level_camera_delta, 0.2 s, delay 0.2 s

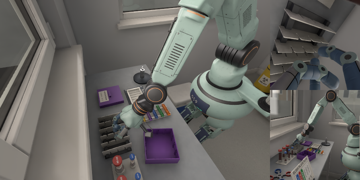R -73 508 276, -56 81 -16, -78 -58 -23, 23, tips 0 29 103, 13 7 147, -13 7 147. Base. Camera 595, 0 69 72, 100 1 0

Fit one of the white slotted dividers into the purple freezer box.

R493511495500499500499t500499497i500500500m500500500
